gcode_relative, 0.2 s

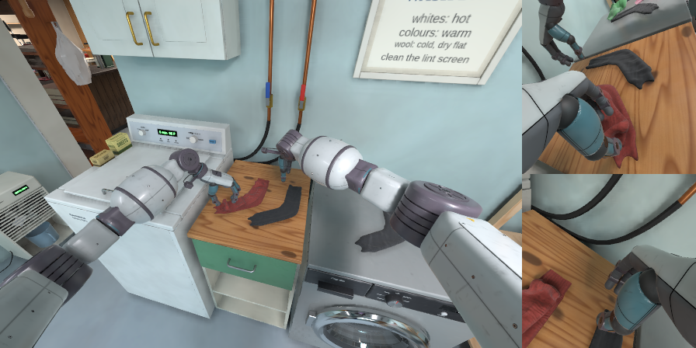R 936 18 939, 0 0 -100, 100 -6 0, 47, tips 22 24 153, 30 91 154, 6 92 154. L 761 259 898, 1 -3 -100, -46 89 -3, 46, tips 22 -25 153, 30 -91 155, 6 -91 155. Base. Head 9 37. Camera 161 13 1520, 79 12 -61, 15 -99 0

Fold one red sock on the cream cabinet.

T1 G91 G1 X-8.2 Y-41.5 Z2.3 A0.0 B0.0 C-0.2 S46.8
T2 G91 G1 X0.2 Y-0.4 Z-5.3 A-0.5 B-0.6 C0.0 S46.4
